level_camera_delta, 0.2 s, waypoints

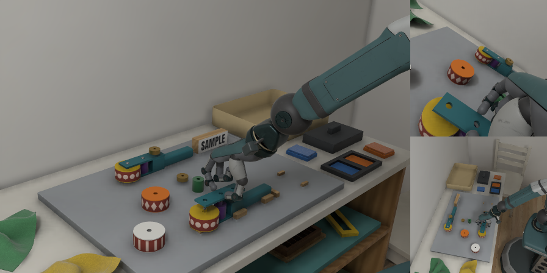R 52 508 878, -14 98 -13, -66 0 75, 16, tips 17 25 107, 18 67 108, 6 45 62. Camera 1400, 2 40 92, 100 -4 0

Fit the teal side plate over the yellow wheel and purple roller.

R500506500500500500485t500506497i501493497m500500500
